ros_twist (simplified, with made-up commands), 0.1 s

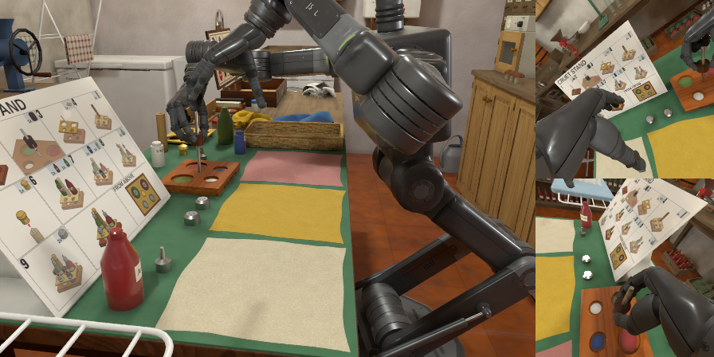R 510 75 115, -27 26 -93, 71 71 0, 21, tips 15 25 124, 24 61 126, 6 63 125, -10 43 56, -22 42 51. L 415 295 237, 0 0 -100, -100 0 0, 96, tips 15 12 123, 21 -106 124, 4 -106 125, -13 -107 122, -28 -104 102. Base. Camera 364 1066 385, -2 -93 -36, -100 3 0

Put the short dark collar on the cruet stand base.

right_twist: {linear: {x: 0.000, y: 0.000, z: -0.024}, angular: {x: 0.00, y: 0.00, z: 0.00}}
right_gripper: {position: 0.006}
right_thumb: {thumb_x: 0.000, thumb_y: 0.000, thumb_z: 0.000}
right_index: {index_x: 0.000, index_y: 0.000, index_z: 0.000}
right_middle: {middle_x: 0.000, middle_y: 0.000, middle_z: 0.000}
right_ring: {ring_x: 0.000, ring_y: 0.000, ring_z: 0.000}
right_little: {little_x: 0.000, little_y: 0.000, little_z: 0.000}
left_twist: {linear: {x: 0.000, y: 0.000, z: 0.000}, angular: {x: 0.00, y: 0.00, z: 0.00}}
left_gripper: {position: 0.096}
left_thumb: {thumb_x: 0.000, thumb_y: 0.000, thumb_z: 0.000}
left_index: {index_x: 0.000, index_y: 0.000, index_z: 0.000}
left_middle: {middle_x: 0.000, middle_y: 0.000, middle_z: 0.000}
left_ring: {ring_x: 0.000, ring_y: 0.000, ring_z: 0.000}
left_little: {little_x: 0.000, little_y: 0.000, little_z: 0.000}
cmd_vel: {linear: {x: 0.000, y: 0.000}, angular: {z: 0.00}}
